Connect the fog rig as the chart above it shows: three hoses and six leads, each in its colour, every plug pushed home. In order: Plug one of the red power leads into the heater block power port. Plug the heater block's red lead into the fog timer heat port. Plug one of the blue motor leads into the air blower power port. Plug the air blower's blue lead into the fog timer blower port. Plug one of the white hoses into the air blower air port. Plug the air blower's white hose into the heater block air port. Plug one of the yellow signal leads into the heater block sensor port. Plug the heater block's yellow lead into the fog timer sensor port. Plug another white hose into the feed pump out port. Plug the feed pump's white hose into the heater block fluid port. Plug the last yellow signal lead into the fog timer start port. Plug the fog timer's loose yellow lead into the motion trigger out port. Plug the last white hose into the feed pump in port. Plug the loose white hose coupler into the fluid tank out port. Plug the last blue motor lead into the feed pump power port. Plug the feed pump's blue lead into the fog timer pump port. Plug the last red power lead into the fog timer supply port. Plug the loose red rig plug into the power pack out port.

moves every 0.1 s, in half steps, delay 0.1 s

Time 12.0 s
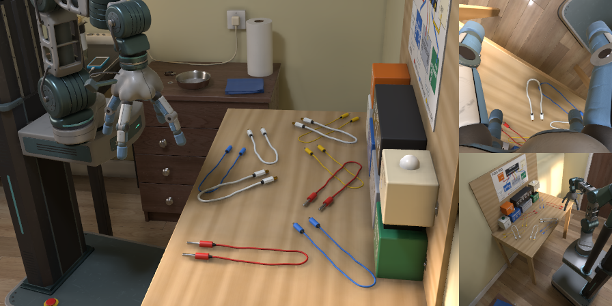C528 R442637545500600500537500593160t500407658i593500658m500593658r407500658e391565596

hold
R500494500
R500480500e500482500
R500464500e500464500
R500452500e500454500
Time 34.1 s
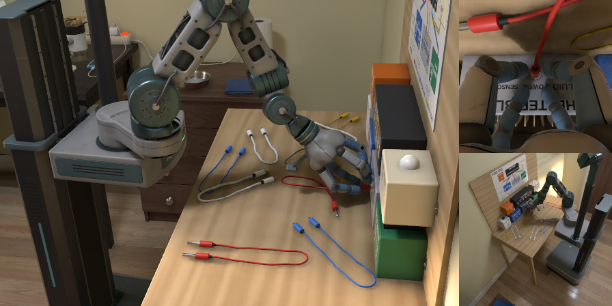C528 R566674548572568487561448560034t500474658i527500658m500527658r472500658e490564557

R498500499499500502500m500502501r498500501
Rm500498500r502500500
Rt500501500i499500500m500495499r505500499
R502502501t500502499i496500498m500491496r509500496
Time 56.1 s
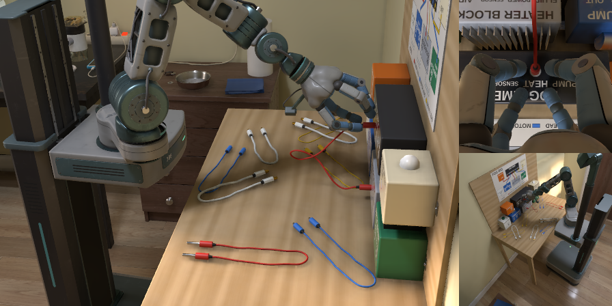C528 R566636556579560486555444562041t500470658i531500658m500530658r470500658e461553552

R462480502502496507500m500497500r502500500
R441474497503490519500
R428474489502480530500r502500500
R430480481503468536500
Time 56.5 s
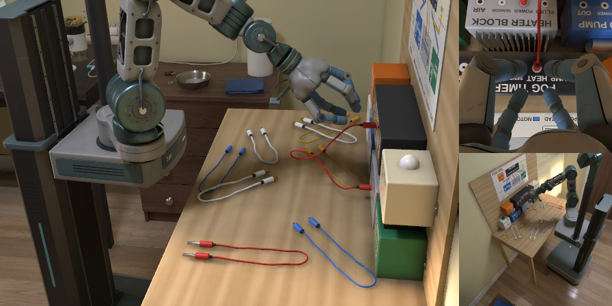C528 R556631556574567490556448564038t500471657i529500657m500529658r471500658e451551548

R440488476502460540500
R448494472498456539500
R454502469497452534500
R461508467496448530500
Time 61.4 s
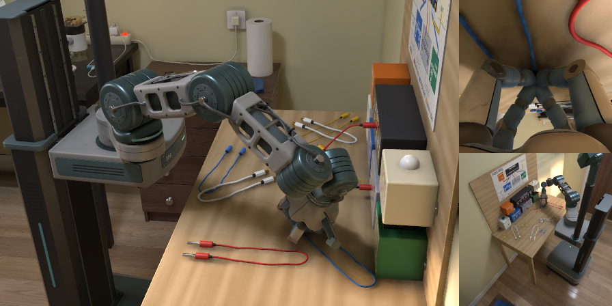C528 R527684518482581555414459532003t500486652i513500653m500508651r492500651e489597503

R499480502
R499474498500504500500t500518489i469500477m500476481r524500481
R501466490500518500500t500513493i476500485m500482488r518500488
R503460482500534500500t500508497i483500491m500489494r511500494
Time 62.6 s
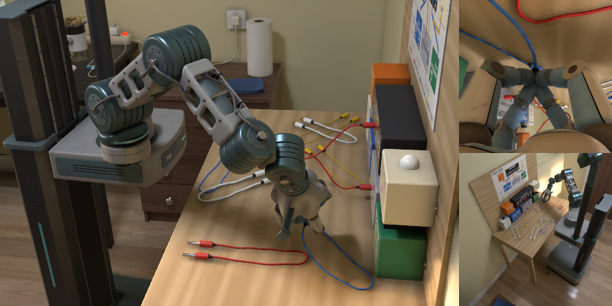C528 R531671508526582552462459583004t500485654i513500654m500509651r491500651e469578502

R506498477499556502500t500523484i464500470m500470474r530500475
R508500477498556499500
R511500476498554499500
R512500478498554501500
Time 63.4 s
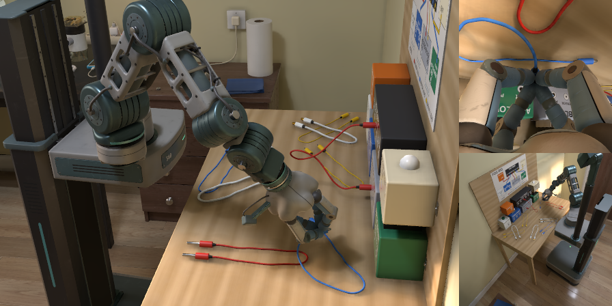C528 R536672497554583517536460584004t500485653i513500654m500508651r492500651e461566511

R526506474498556501500
R532508471499554502500
R545512471499548502500
R555514471499540502500
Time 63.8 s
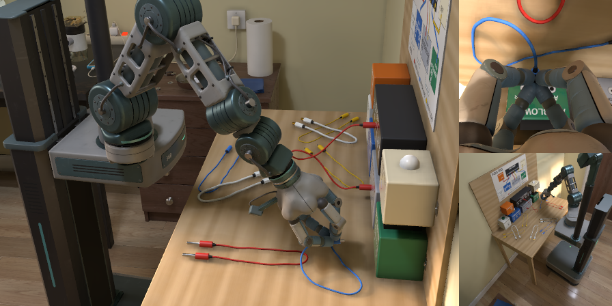C528 R542673491555583495566460564004t500486653i513500654m500508651r492500651e466563517

R553514479499524502500
R541510486
R525506492498502499500
R514502495t500521486i467500473m500472477r527500478
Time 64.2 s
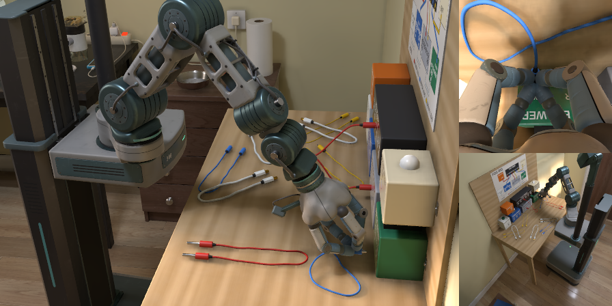C528 R552676486553584487575461553004t500485653i513500654m500508651r492500651e476567519

R506502500t500517490i473500480m500478484r521500484
Rt500512494i480500487m500485491r514500491
Rt500507497i486500492m500491495r508500495
Rr509500495
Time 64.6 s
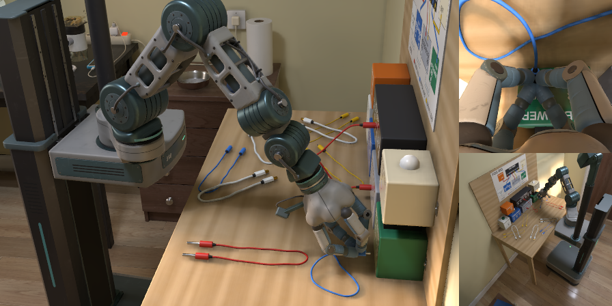C528 R553676486553584486575461553005t500485654i513500654m500509652r491500651e477567519

hold
hold
hold
hold
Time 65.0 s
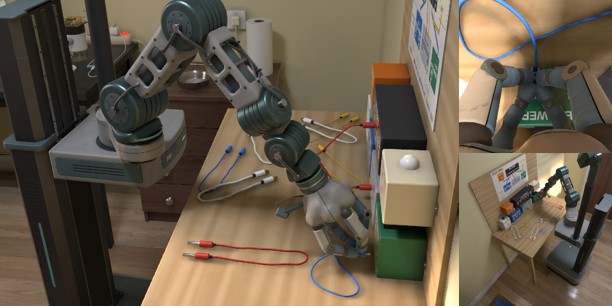C528 R553676486553584486575461553005t500485654i513500654m500509652r490500652e477567519

hold
hold
hold
hold
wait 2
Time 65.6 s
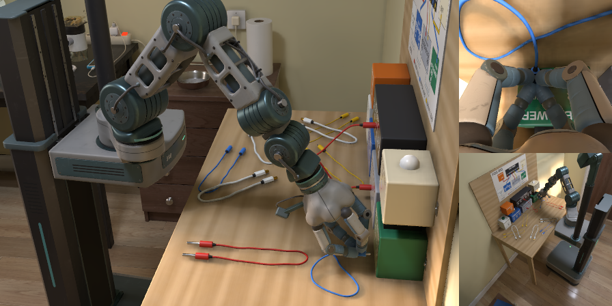C528 R553676486553584486575461553005t500485654i513500654m500509652r490500652e477567519

hold
R502500501500498500500
R502496501501484504500
R502494501502474507500
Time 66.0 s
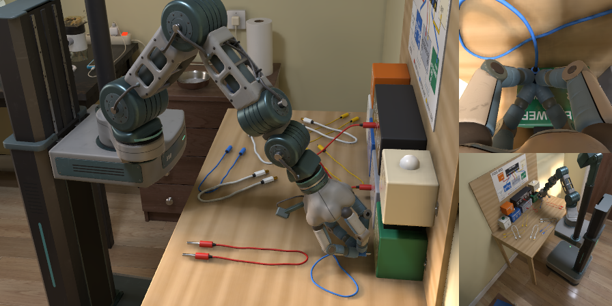C528 R553676486553584487574461555006t500485654i513500654m500509652r490500652e477568519

R502496501501480504500t500510494i484500489m500488492r512500492
R506500502t500509495i485500490m500489493r511500493
R513502499t500508496i486500491m500490494r510500494
R519500497
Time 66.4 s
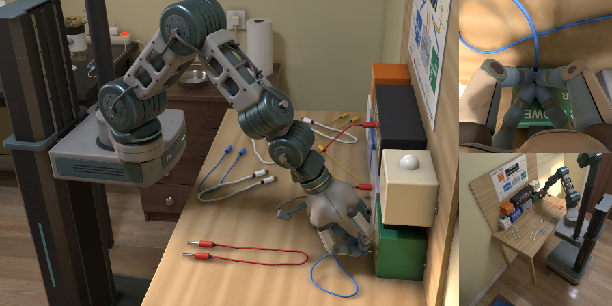C528 R554675486552585493569463563005t500485654i513500654m500509652r490500652e477569516

R518498496
R511498497501500498500
R507496498498500485500t500511494i481500488m500486491r514500491
R507496498495500472500t500514491i477500484m500481487r519500487
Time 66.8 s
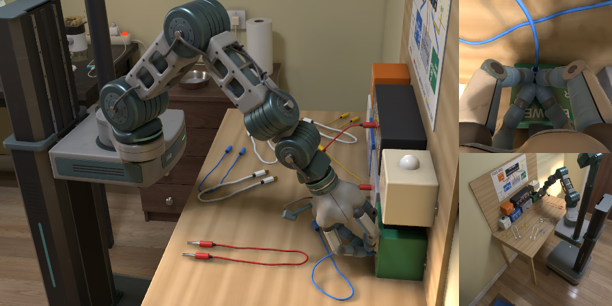C528 R557675486552585494568462563006t500485654i513500654m500509652r490500652e479570516

R508496500496500462500t500517489i472500480m500477483r522500484
R511496499495500457500t500520487i469500476m500474479r526500480
R515494500494500461500t500523485i465500471m500471475r529500476
R519492499496500468500t500524483i464500469m500469473r530500474
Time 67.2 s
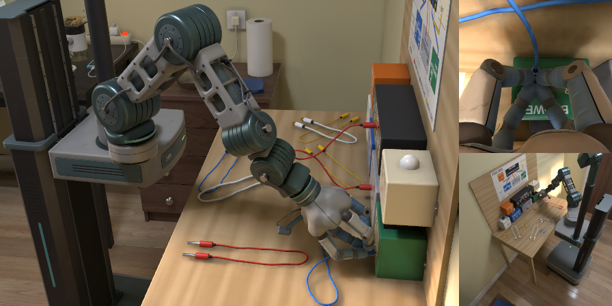C528 R557676485572569491557449564005t500485654i513500654m500509652r491500651e475572512

R519492499497500479500
Rm500470474
hold
hold
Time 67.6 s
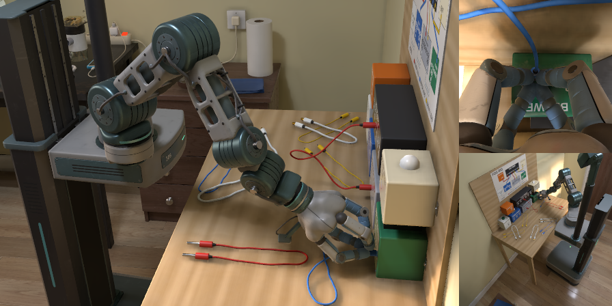C528 R557675485578562490552444564005t500485654i513500654m500508651r492500651e474575508

R504496499t500521486i467500473m500473478r527500478
R494500500t500510494i482500488m500488492r512500492
R489500501t500496501i503500500m500508503r492500503
R487500503t500490504i512500503m500516506r484500506
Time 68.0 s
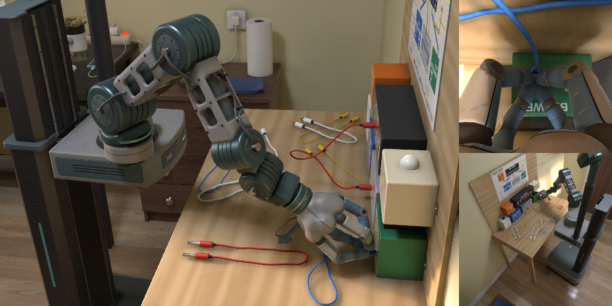C528 R557675486579560490551444565006t500484654i513500654m500509652r491500652e473575508

R485500502t500489504i514500504
R485498502t500487503i517500504m500513503r486500503
R483490502t500494501i508500502r492500502
R478482504t500498500i503500501
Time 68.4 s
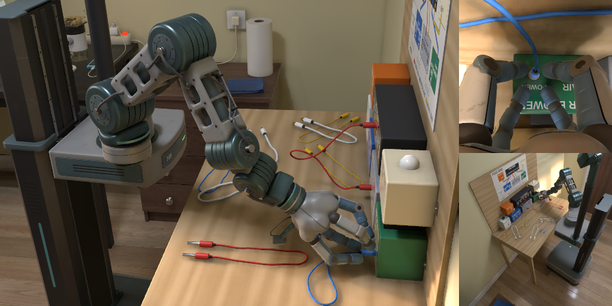C528 R554675486579560490551443565035t500471658i528500658m500525657r474500657e472575508

R477480508500498500500t500501499i499500499
R479482509499492502500r499500500
R476480514500476506500t500501500i499500500
R472476521502458509500
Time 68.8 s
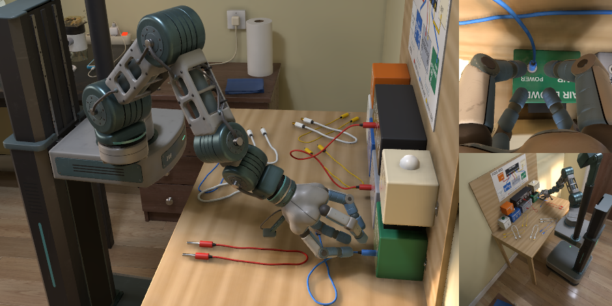C528 R549671488579561493549444567038t500471657i529500657m500528657r472500658e467571508

R475476522499446510500
R480482522499442510500
R486486523497442510500
R488488522497442510500
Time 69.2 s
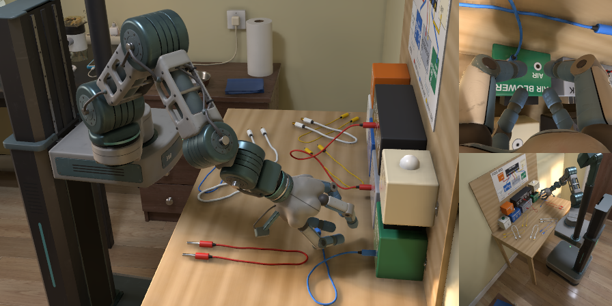C528 R544667493571567522524447581037t500472658i528500658m500528657r471500658e460572504

R490492522495440509500
R492496523495440509500
R493496525494442509500
R493496527492442508500
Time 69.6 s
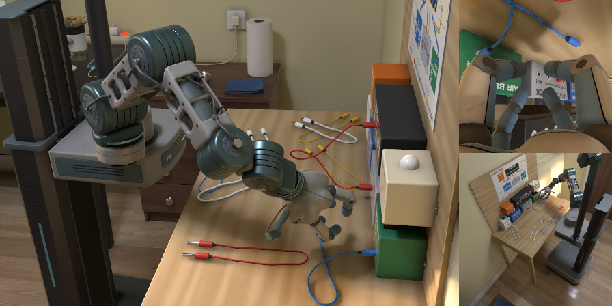C528 R541665499552572546491451587037t500472658i528500658m500528657r471500658e463577499

R495498528492442508500
R495502528492442506500
R496506530490442506500
R495510534488444505500
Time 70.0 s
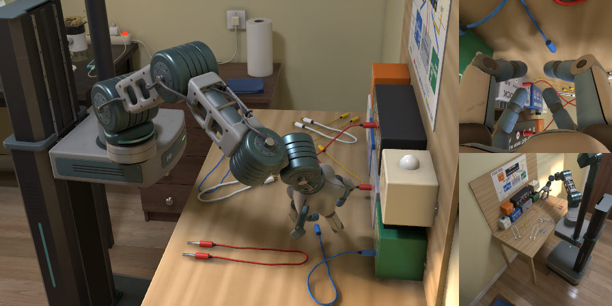C528 R539665505527577557458456579037t500472658i528500658m500528657r471500658e473585497

R496520538491450504500
R496528538493460502500
R497528528496476501500e521506516
R498520516
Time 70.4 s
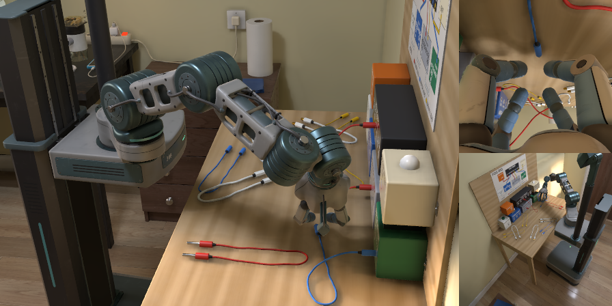C528 R538670512506582557435459564037t500472658i528500658m500528657r471500658e483591500

R500510508
R499502502500500500500
R500500500
hold
R502502501t500504500i496500500m500497501r504500500
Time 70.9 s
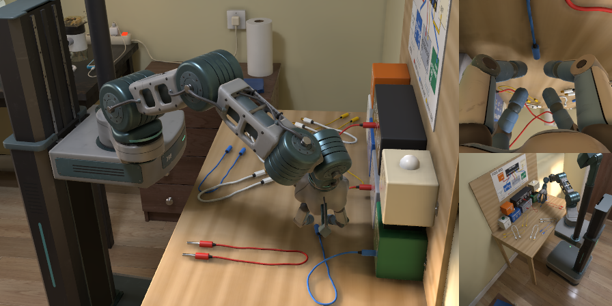C528 R537672514505582557434459563037t500472658i528500658m500528657r471500658e483591501

R501508504504500499500t500508497i487500495m500489496r512500495
R502518509508502500500t500503500i497500500m500497500r503500500
R500528506516502500500t500508497i487500495m500488495r512500495
R500534506521502497500t500498501i503500501m500503501r497500501
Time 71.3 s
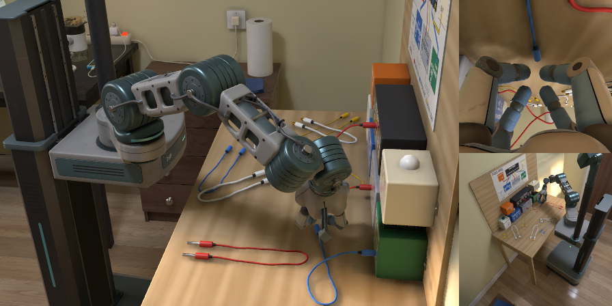C528 R538674515505579561434457562026t500477657i521500656m500522656r478500656e484593500

R501532504517502498500i504500502m500504502r496500502
R499526504r494500503e509522496
R499522502e504506501
R499522502
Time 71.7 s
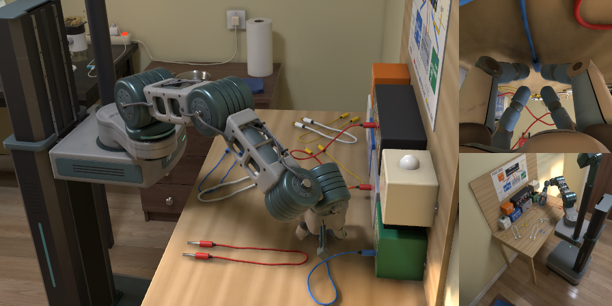C528 R538680516506573568434452558029t500476657i523500657m500524657r476500657e488602497

R501518498i501500500
R500512500t500505500i495500500m500494500r506500500
R500512500t500510501i493500501m500489500r511500500
R500512500t500503499i493500497m500490496r509500496
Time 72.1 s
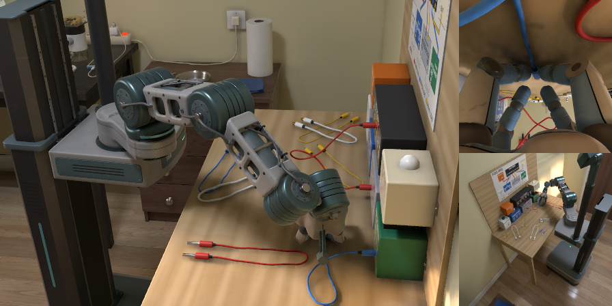C528 R538683516507573568434452558022t500481656i519500656m500522658r478500657e488603497

R501512502t500512491i477500485m500476484r524500484
R501514502t500523483i463500470m500465471r535500471
Rt500525482i461500467m500468472r532500472
R500510500t500525483i461500468r531500474
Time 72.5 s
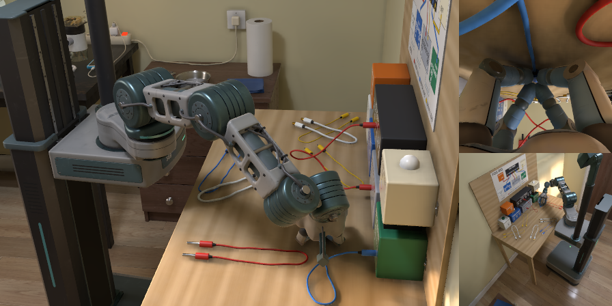C528 R538684516507573568434452558005t500484654i514500654m500508651r491500651e488604497

Ri463500470m500470475
Rt500524484r530500475
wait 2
R500500500
R502488501
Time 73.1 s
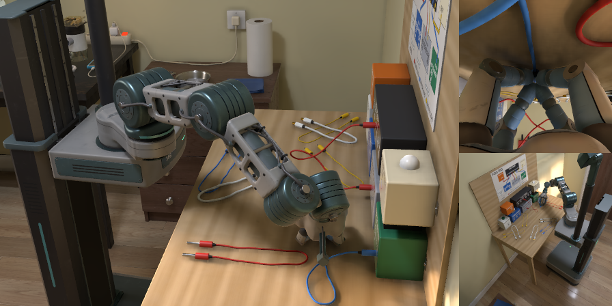C528 R538684516506573568434452558005t500485653i513500653m500508651r492500651e488604497

R501480502
R503470503500502500500t500518489i469500476m500475481r525500481
R512454501500516500500t500513493i475500483m500482488r518500488
R524438504500530500500t500508497i483500490m500489494r511500494
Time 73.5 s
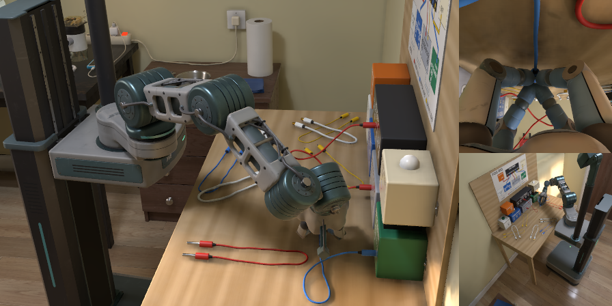C528 R539679516508573568436452559004t500486653i513500654m500508651r491500651e488601498

R527432507498544499500
R528436510498552501500m500489493r511500493
R525444509498556501500t500511494i480500487m500485490r515500490
R525450509498558501500t500514492i476500484m500481487r519500487
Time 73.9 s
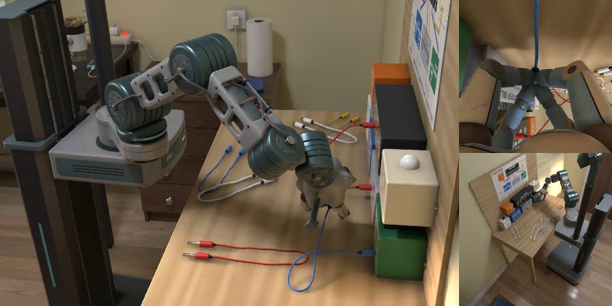C528 R545665517529574561459452578005t500485654i513500654m500509652r491500652e481583503

R522456510498558501500t500517489i472500479m500477483r523500483
R521458514498558501500t500520487i468500475m500474479r526500479
R519460513497558503500t500522485i465500471m500471475r529500475
R517462515497558503500t500524484i464500469m500469474r531500474
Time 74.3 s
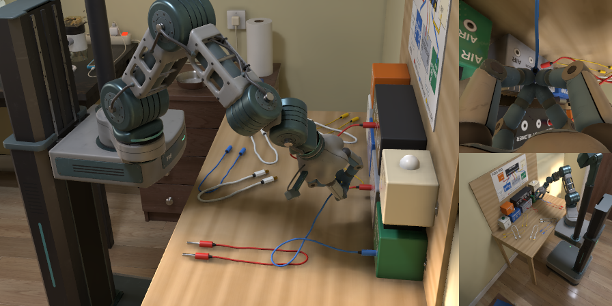C528 R550656519550575542496453588005t500485654i512500654m500509651r492500651e472566514

R514464516497556503500r530500474
R514466518497556503500
R514468518499558504500
R513468522499558502500
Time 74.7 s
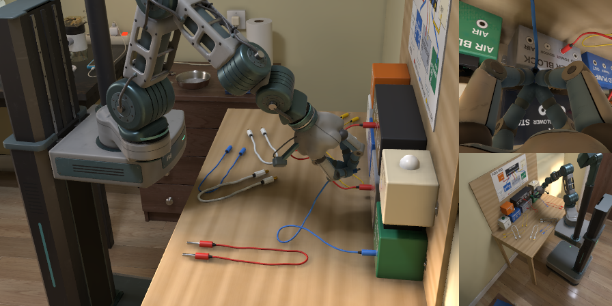C528 R554649522561577517534455582004t500485654i512500654m500508651r492500651e464555530

R510468523499558504500
R507468529499556504500
R505466543499544504500
R507468552499532502500
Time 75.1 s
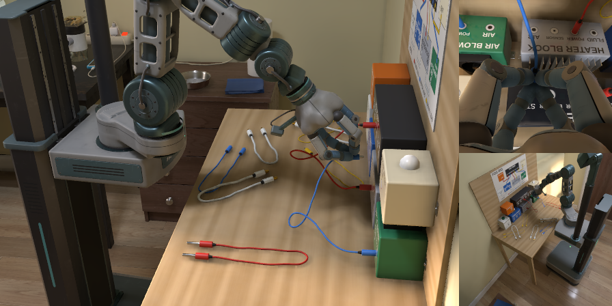C528 R555642526562578491565455562004t500485654i512500654m500508651r492500651e459550547

R519480536499518502500
R533494515
R531502500t500522485i466500472m500472477r528500477
R517502498t500517490i472500480m500478484r522500484
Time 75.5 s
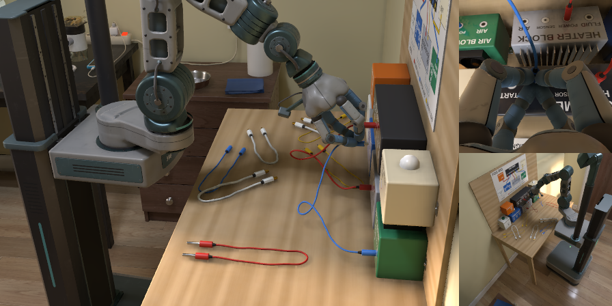C528 R560638532560579485572456554004t500485654i512500654m500508651r492500651e459550554

R506500502t500512493i479500486m500485490r515500490
R502500501t500508496i485500491m500491495r509500495
hold
Rm500490494
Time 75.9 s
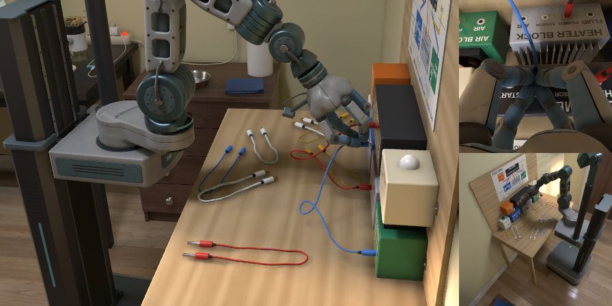C528 R562638532560579485572456554006t500485654i513500654m500510652r491500652e462550554

hold
hold
R501498502499484502500
R503498503501472504500
R502500499501480502500t500510495i483500489m500487492r512500492
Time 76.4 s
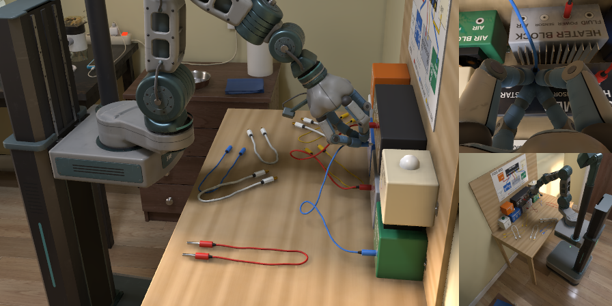C528 R562638533560579487570457557006t500485654i513500654m500510652r491500652e462550554

R504500499500492500500t500509496i484500490m500488493
R512500501t500508496i485500491m500490494r510500494
R519500497
R518500494
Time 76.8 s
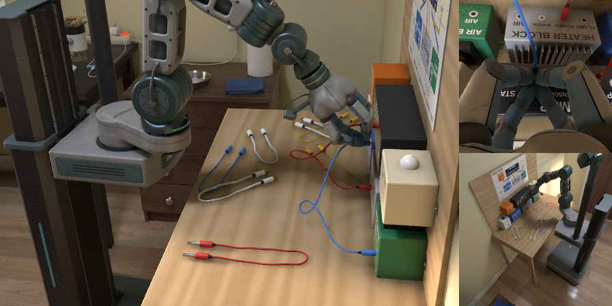C528 R563638533560580493564457564006t500485654i513500654m500510652r491500652e463550551

R511498497501500498500
R509494496499500489500t500511494i480500487m500485490r515500490
R509494496497500479500t500514492i476500484m500481487r519500487
R511494497496500470500t500517489i472500479m500477483r523500483
